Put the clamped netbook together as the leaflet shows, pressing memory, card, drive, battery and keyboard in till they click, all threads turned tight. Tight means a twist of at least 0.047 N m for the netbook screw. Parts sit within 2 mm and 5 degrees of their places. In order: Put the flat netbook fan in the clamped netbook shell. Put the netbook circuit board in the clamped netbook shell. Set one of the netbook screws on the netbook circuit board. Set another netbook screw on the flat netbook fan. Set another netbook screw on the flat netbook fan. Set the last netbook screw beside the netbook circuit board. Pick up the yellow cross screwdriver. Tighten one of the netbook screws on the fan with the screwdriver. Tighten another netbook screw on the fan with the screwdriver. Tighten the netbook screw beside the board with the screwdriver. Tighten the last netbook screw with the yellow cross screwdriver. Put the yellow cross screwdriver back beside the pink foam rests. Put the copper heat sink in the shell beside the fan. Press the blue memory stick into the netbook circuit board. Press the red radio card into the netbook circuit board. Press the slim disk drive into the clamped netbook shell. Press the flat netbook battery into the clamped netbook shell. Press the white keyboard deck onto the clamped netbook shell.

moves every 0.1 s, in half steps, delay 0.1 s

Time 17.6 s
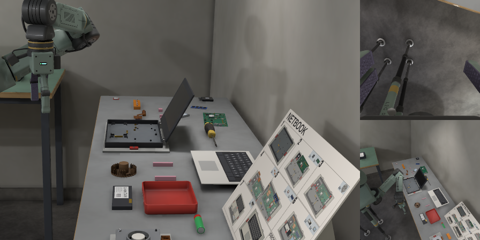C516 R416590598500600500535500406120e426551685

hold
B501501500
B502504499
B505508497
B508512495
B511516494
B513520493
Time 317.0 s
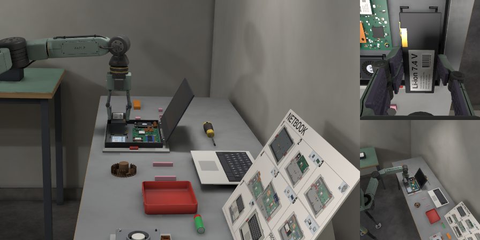C516 R453627717500600500401500490049e363576715

hold
R500500500
R499504498
R500508497
R502508499
R502508499
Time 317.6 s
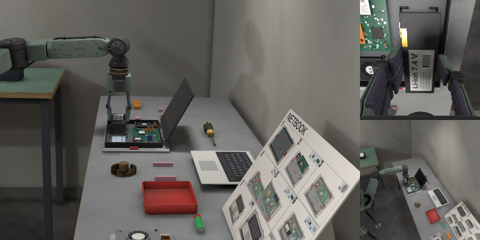C516 R453628717500600500401500490049e363576715

R500510497
R500510497
R502508499
R502508499
R500510497
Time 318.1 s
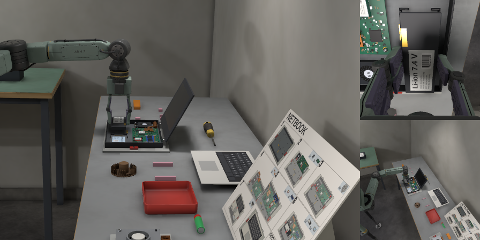C516 R453631716500600500401500490049e363578715

R499510498
R500510500
R500508500
R500508500
R500510500
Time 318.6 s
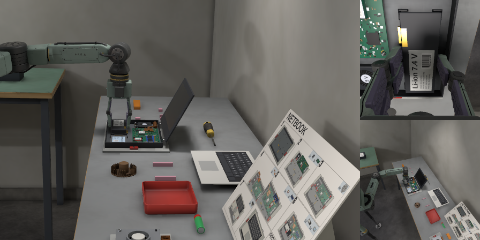C516 R453634716500600500401500490049e363579716

R500510500
R500510500
R500500500
hold
hold
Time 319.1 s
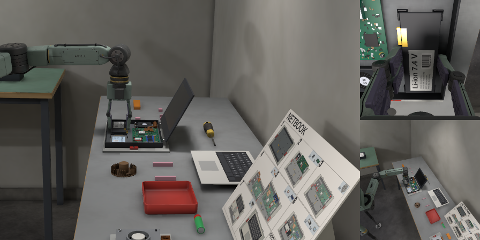C516 R453635716500600500401500490049e363580716

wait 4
R501502502
R501506502
R500508500
R500512500
R500516500
R500520500
R500522500
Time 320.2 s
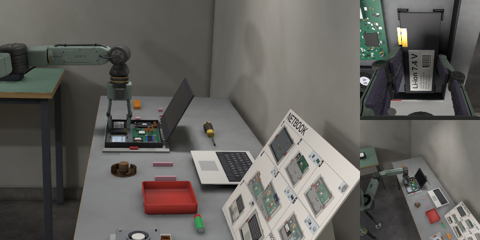C516 R453635716500600500401500490049e363581716

R500526500
R500528500
R500532500
R500536500
R500540500
R500542500
R500546500
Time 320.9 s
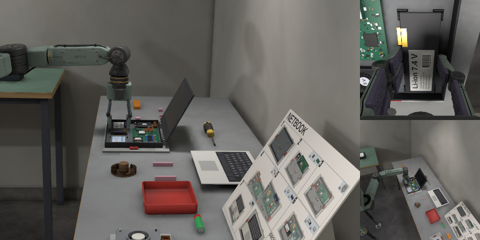C516 R453636716501600500401501490049e363581716

R504504502
R501504502
hold
hold
hold
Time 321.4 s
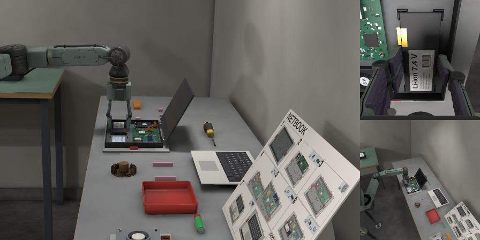C516 R453636716501600500401501490049e363582716

hold
R500500500500500500500
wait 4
R500500500500500500510
R500500500500500500505
hold
hold
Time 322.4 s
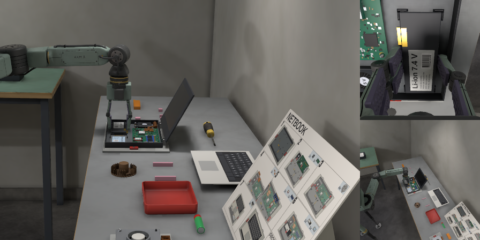C516 R453636716501600500401501490054e362582716

hold
hold
R502476499
R504452492
R516446471501500492500
R529456447502500482500e499480498
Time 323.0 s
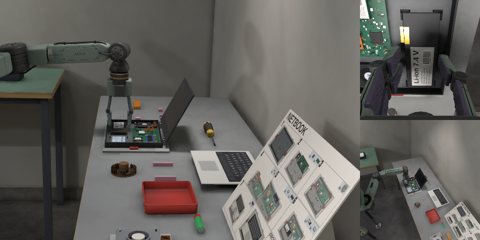C516 R454630716501600500400501490054e363579716

R543470422501500474500
R553484406502500469500
R560494395503500466500e509512499
R561496392503500463500e516510496
R559494394503500463500e523512494
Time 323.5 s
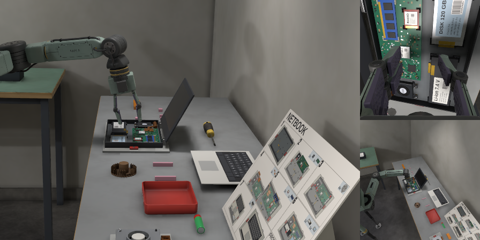C516 R465623695524597503404525490054e364579715

R560492388503502463500e532514489
R561492392502500464500e537510486
R560494391502500464500e543508481
R561492390503500463500
R559492394503500463500
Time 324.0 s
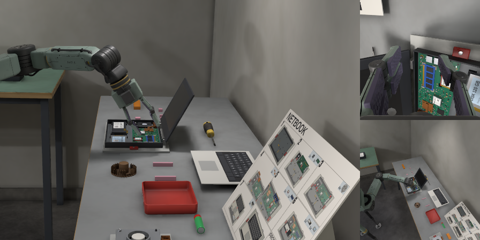C516 R482621665555584506417555492054e373581712

R560492391503502463500
R560494391503502463500
R557494398503500466500e568524454
R552494411502500469500e563518450
R541502426503500470500
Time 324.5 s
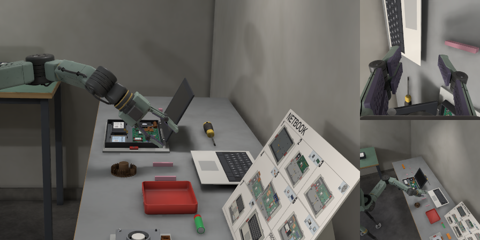C516 R497619637578562507438579494054e391586701

R532514442504500475500
R521524468502500479500
R511536485502500482500
R505526497
hold
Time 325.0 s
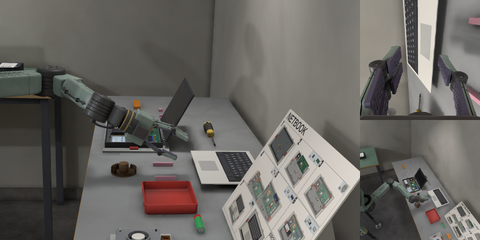C516 R505624624590543509457590496054e399595693

R498500501
hold
hold
hold
R500500500500500500463
hold
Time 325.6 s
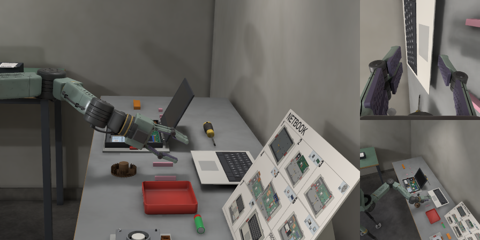C516 R505625624590542509458591496054e399596693

hold
hold
hold
hold
hold
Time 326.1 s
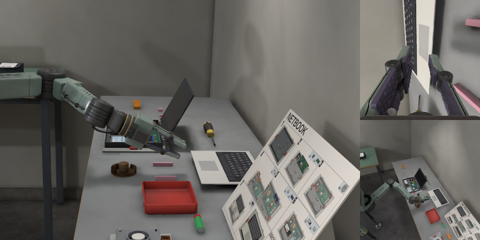C516 R505625624590542509458591496021e399596693

hold
R508512501
R525532504
R536546506
R538542505e511516485
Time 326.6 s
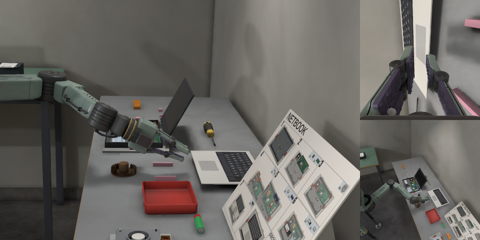C516 R508629624590542509458591496017e400598692

R533534506
R528520505499498498500
R526516501
R526512501500500500500
R520508503
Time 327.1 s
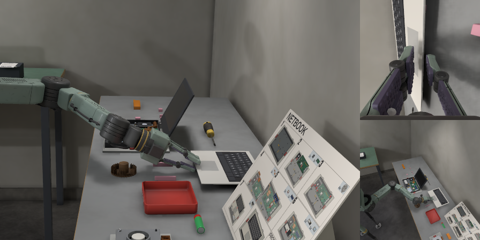C516 R517636625590542509458591495017e403602688

R508504501
hold
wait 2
R500500500500500500483
hold
hold
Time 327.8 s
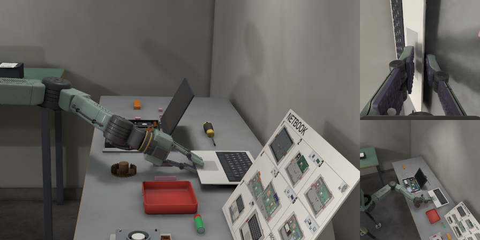C516 R518637625590542509458591496017e404603687

hold
hold
hold
hold
hold
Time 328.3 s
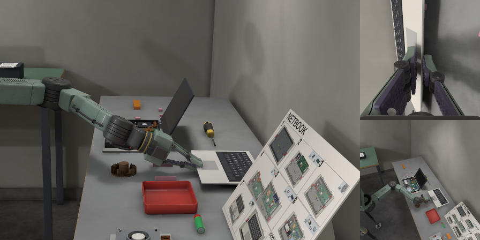C516 R518637625590542509458591496008e404603687

hold
hold
R500484500
R503466500
R504456499
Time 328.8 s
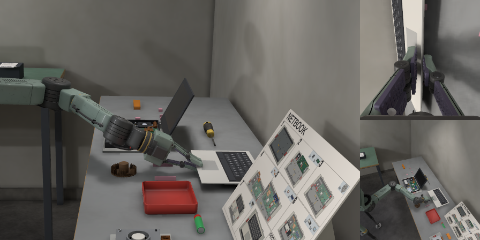C516 R518636625591541509459591496008e404602687

R506456501e506468498
R507458500e504468499
R508458501e503470500
R508458501
R508458501
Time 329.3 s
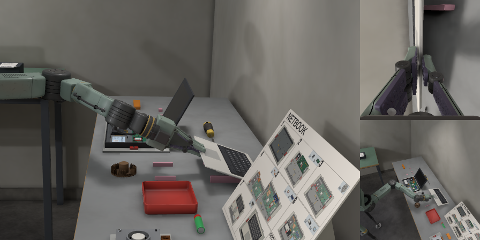C516 R520624626590542509459591496006e405595687

R507458500
R506454501
R503456500
R503456500
R503456500
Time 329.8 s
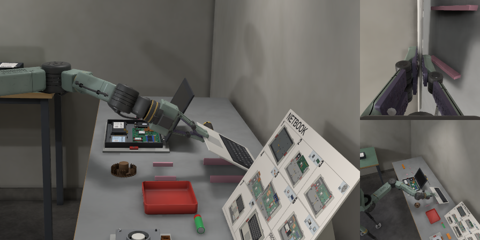C516 R522614626590543509458590495005e405589687

R500460500
R500476500500500497500e498482501
hold
hold
hold
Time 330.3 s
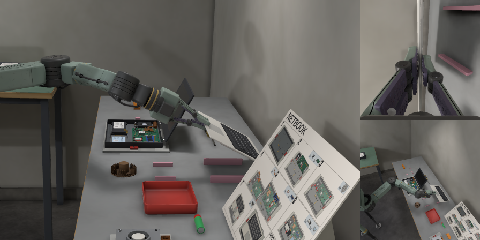C516 R522606626590542509458591496005e405584686

R475480496
R446460490
R420440484
R404432480e470456527
R393424478e467446523
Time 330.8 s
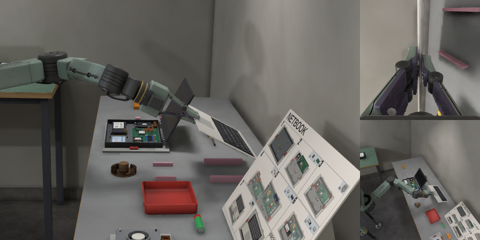C516 R512599624590542509458591496005e402581690

R391424482e466450522
R388430499e455456530
R388438522e440466543
R394458554e418488561
R405478583e398510573
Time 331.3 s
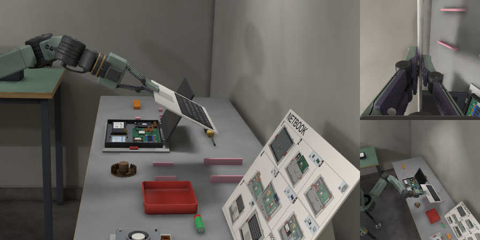C516 R483580622590542509458591496005e390569698

R414494603e378530577
R422502610e366542571
R427508614e358554560
R430514619e349562547
R439528618
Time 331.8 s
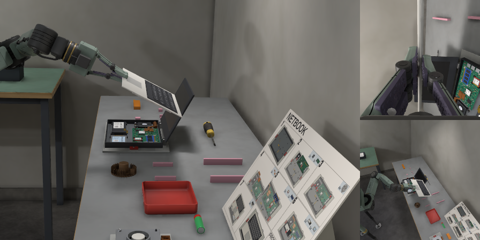C516 R460578648590542509458591496005e358577717

R451544617
R464560612
R475570609
R480580610e396580476
R483578600
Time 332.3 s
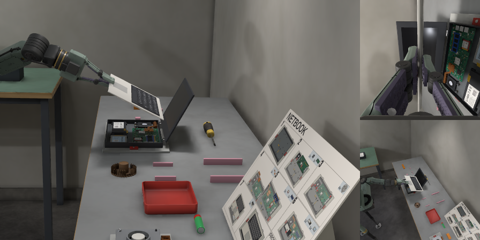C516 R448592679590542509459591496005e322600719

R485570589
R489554570
R493544545
R496536525
R498520511
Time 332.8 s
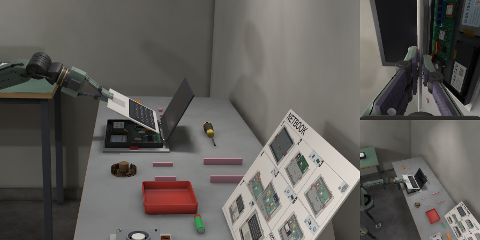C516 R445609700590542509458591496005e306613713

hold
hold
hold
hold
R500514500
